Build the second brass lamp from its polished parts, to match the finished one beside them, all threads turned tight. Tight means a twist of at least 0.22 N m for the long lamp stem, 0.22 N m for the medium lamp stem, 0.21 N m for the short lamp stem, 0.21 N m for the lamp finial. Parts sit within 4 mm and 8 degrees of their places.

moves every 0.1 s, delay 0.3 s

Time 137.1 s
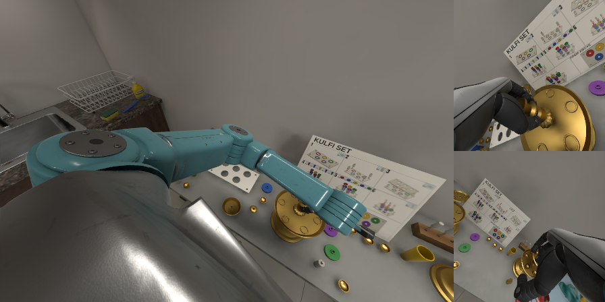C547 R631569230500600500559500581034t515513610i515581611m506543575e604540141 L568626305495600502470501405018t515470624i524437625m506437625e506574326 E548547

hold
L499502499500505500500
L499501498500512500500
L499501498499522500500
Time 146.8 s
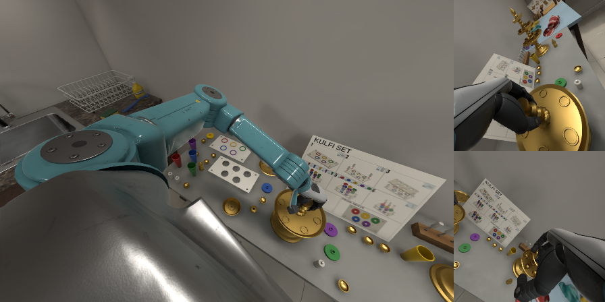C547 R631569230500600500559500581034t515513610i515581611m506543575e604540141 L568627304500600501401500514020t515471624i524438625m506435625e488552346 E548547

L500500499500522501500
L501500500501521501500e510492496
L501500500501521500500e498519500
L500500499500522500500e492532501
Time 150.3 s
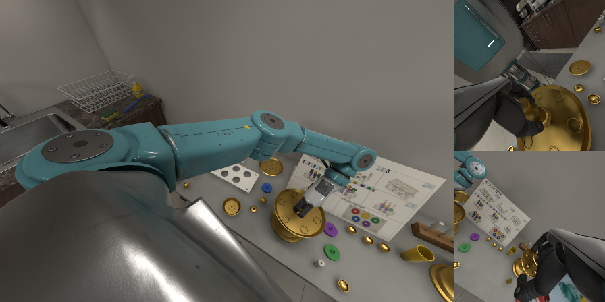C547 R631569230500600500559500581034t515513610i515581611m506543575e604540141 L568626304500600500574500568039t515481624i524426625m506427625e523557317 E548547

L500501501500464500500
L500500501500453500500
L499499500500446499500
L499500500499443499500e450501538
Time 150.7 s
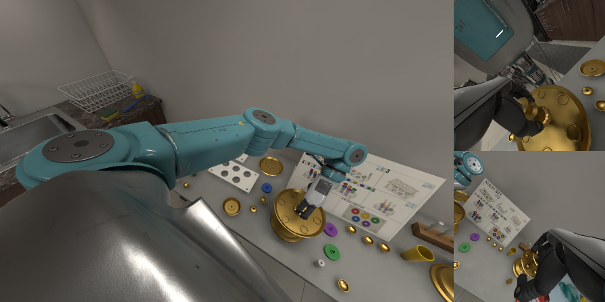C547 R631569230500600500559500581034t515513610i515581611m506543575e604540141 L568627305500600501539499592039t515481624i524426625m506426625e517558324 E548547

L500500500499444499500
L500499500499450499500
L500499499499456499500e476477518
L500500500499460499500e491460513
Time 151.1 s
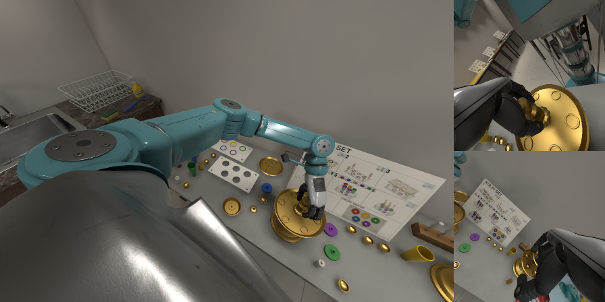C547 R631569230500600500559500581034t515513610i515581611m506543575e604540141 L568627305499600501459498591039t515481624i524426625m506426625e497559340 E548547

L500499501499467500500
L499499500499473500500
L499500499500476500500
L499500498499476500500
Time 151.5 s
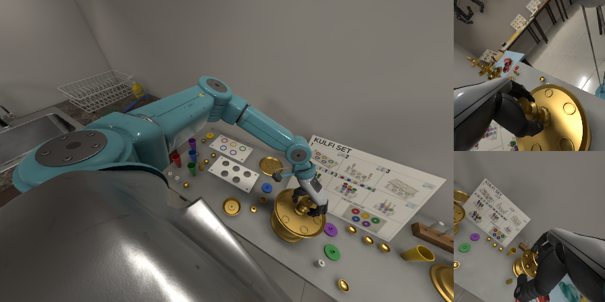C547 R631569230500600500559500581034t515513610i515581611m506543575e604540141 L568626305499600501421499561039t515481624i524426625m506426625e491546345 E548547

L500501499500471500500
L501500500500462500500
L501499502500454499500
L501499502501448499500e509532488
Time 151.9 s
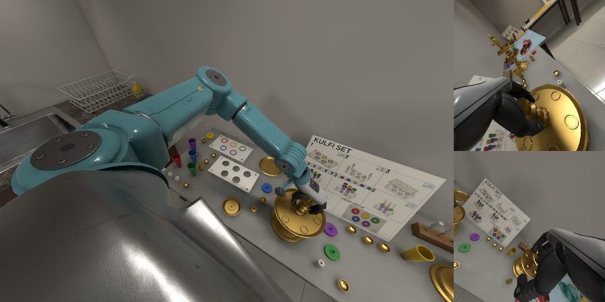C547 R631569230500600500559500581034t515513610i515581611m506543575e604540141 L568627304499600500404499527039t515481624i524426625m506426625e489548346 E548547

L502500500501445500500
L502500500501443500500e532527475
L500500500501443500500
L499500500501450500500e531520471
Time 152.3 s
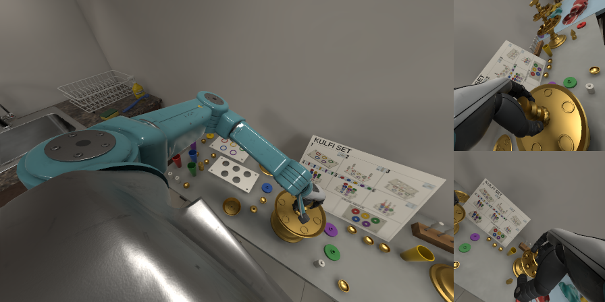C547 R631569230500600500559500581034t515513610i515581611m506543575e604540141 L568626305499600499411499455039t515481624i524426625m506426625e492562341 E548547

L499500499501461500500
L500500499501477501500
hold
hold
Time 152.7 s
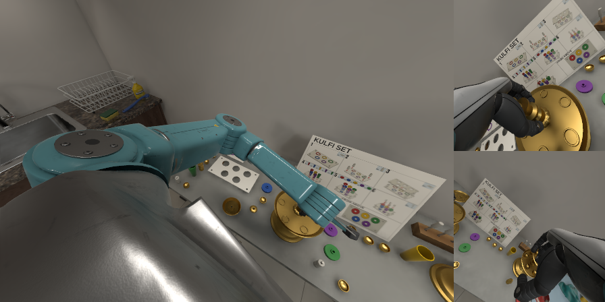C547 R631569230500600500559500581034t515513610i515581611m506543575e604540141 L568626305501600500467500406039t515481624i524426625m506426625e504570330 E548547

L499501500
hold
hold
Lt500494500i500505500m500504500
hold
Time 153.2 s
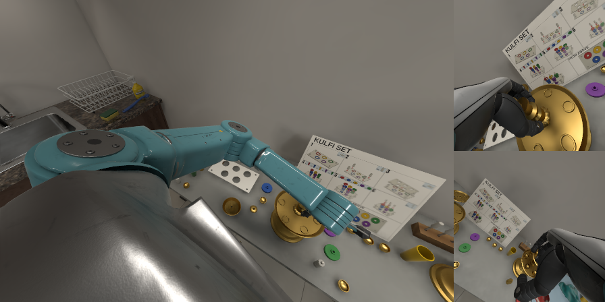C547 R631569230500600500559500581034t515513610i515581611m506543575e604540141 L568626305500600500470500405039t515481624i524426625m506426625e505571328 E548547

Lt500495500i500505500m500504500
Lt500495500i500505500m500504500
Li500505500m500504500
Lt499496500i500505500m500504500
Lt500501500i499505500m500504500
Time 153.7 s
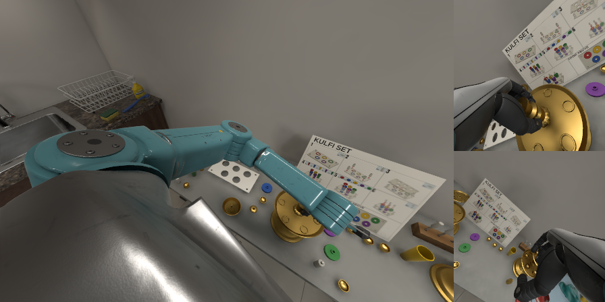C547 R631569230500600500559500581034t515513610i515581611m506543575e604540141 L568626305500600500469500405029t516475624i524432625m506431625e506571328 E548547

Li499500500m500504500
Lt500498499i499502499m501500500
Lt500490498i499504499m500502499
Lt501485496i499507498m500504498
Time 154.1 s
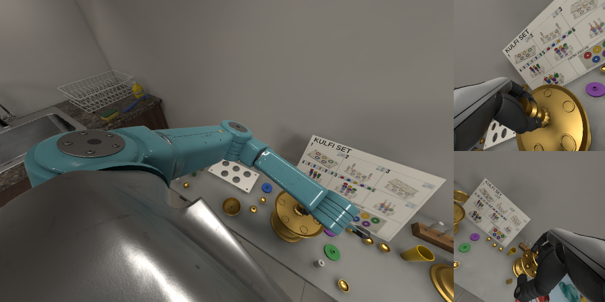C547 R631569230500600500559500581034t515513610i515581611m506543575e604540141 L568626305500600500470500405024t515474625i524436626m506436625e505571328 E548547

Lt501483495i499508497m500507497
hold
L500500500499501500500t501485496i499508498
L501499500499508500500
L501500500499518500500
L501500500499530500500e483486520
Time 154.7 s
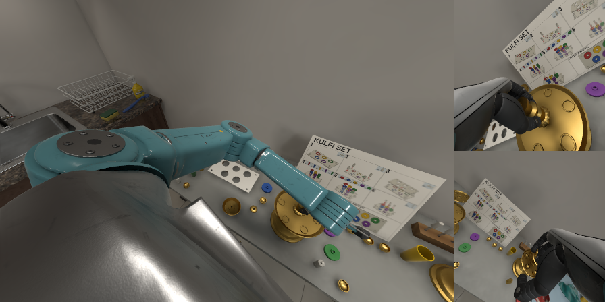C547 R631569230500600500559500581034t515513610i515581611m506543575e604540141 L568626305500600500469500405020t515471624i524437625m507435625e505571328 E548547

L501500500500543500500
L501500500499551500500
L500500500499553500500e469475526
L500500500499554500500
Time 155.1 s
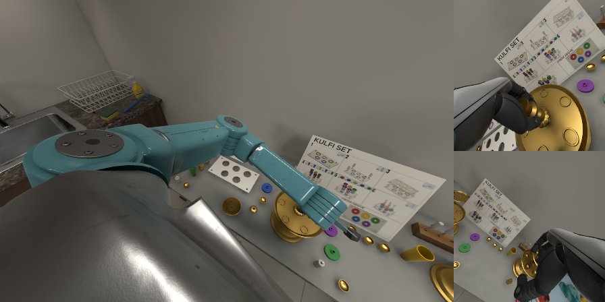C547 R631569230500600500559500581034t515513610i515581611m506543575e604540141 L568627305500600500440500420020t515471624i524437625m506435625e499566336 E548547

L500500499499554501500
L500500499499547501500e496467509
L500500499499534500500
L500500498500526500500
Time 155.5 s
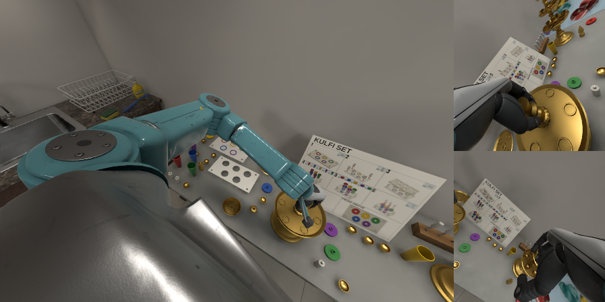C547 R631569229500600500559500581034t515513610i515581611m506543575e604540141 L568626305500600500401500487020t515471624i524437625m506435625e488555345 E548547

L500500498500524501500
L500500499500524501500
L500500499501523501500e508497497
L501500499501523500500e499519499
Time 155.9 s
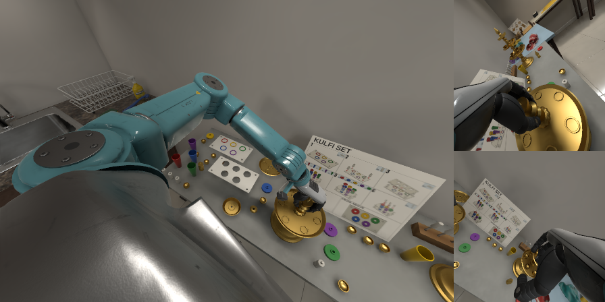C547 R631569230500600500559500581034t515513610i515581611m506543575e604540141 L568627305500600500407500537020t514471624i524437625m506435625e491544345 E548547

L500500499500524500500e494531499
L500500499500524501500e498531496
L500500499500531501500
L500500499501542501500
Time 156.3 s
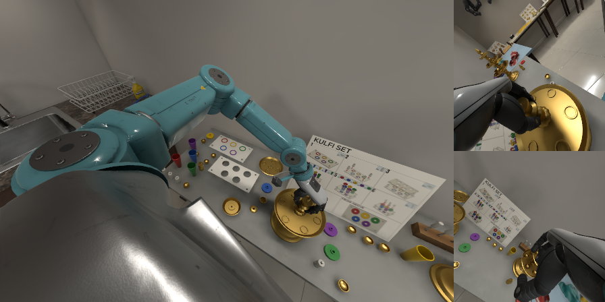C547 R631569229500600500559500581034t515513610i515581611m506543575e604540141 L569627305501600500428500569020t515471624i524437625m507435625e492548345 E548547

L500500499501550501500
L500500499500554501500
L499500499500554501500e547501465
L499500499501554501500
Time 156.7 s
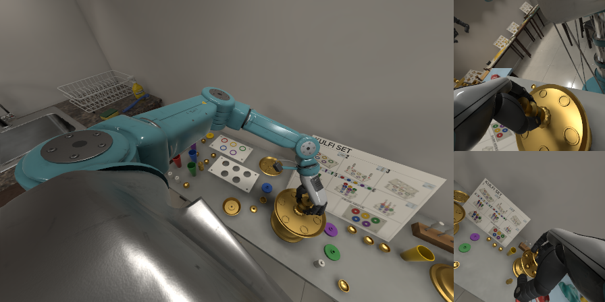C547 R631569229500600500559500581034t515513610i515581611m506543575e604540141 L568626305500600500468500595020t515471624i524437625m507435625e499557339 E548547

L499500499502550500500
L499500499501544500500t502485496i499506499m499508497
L499500500501532501500
L499499499502515501500
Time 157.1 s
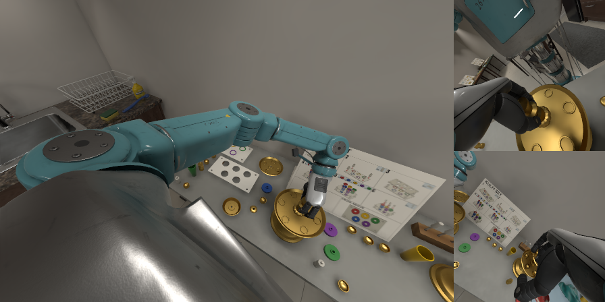C547 R631570230500600500559500581034t515513610i515581611m506543575e604541141 L568627305501600499544501590020t515471624i524437625m507436625e518558323 E548547

hold
L499500500
hold
Lt499485496i499506498m500506497
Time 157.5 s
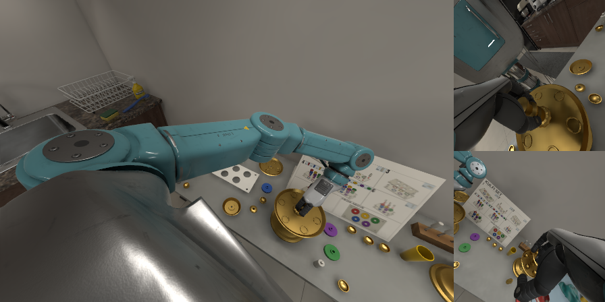C547 R631570230500600500559500581034t515513610i515581611m506543575e604540141 L568627304500600499574500568020t517472624i524437626m506436625e523558316 E548547

Lt499492498i500503499m500503498
Lt501500500i500500501m499500500
Lt500501500i500499500m500499500
Lt500501500i500498500m500498500
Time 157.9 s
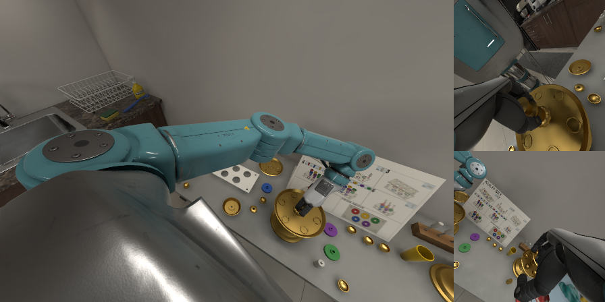C547 R631570230500600500559500581034t515513610i515581611m506543575e604540141 L568627305500600500574500568020t517472624i524437625m506436625e523558316 E548547

Lt500501500i500497500m500497500
Lt500502500i500496500m500497500
Lt499508500i500489500m500492501
Li500491500
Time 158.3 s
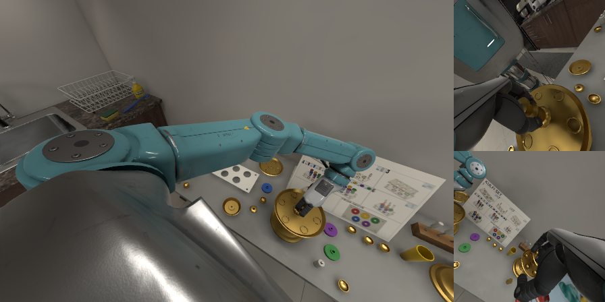C547 R631570230500600500559500581034t515513610i515581611m506543575e604540141 L568627304500600500574500568025t517475625i524435626m506434625e523558316 E548547

Lt499504500i500495500m501495500
Lt499500500
hold
hold
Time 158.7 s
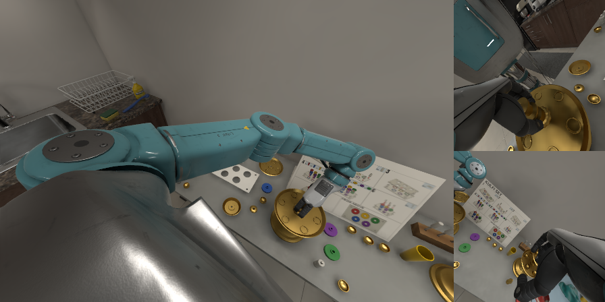C547 R631569230500600500559500581034t515513610i515581611m506543575e604540141 L568627305500600500574500568040t516481625i524426626m506427626e523558317 E548547

L500500500500498500500
L500500500500492500500
L500500500500482500500
L500500501500470500500
L500500501500459500500e469503534
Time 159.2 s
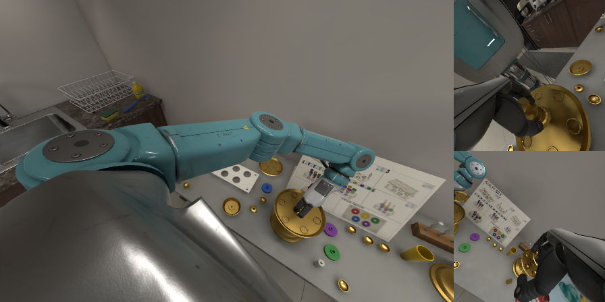C547 R631570230500600500559500581034t515513610i515581611m506543575e604540141 L568627305500600501568500574039t515480625i524426626m506426625e522558318 E548547

L500500500500450499500
L499500500499444499500e451501540
L499499500499442499500
L499499500499446499500
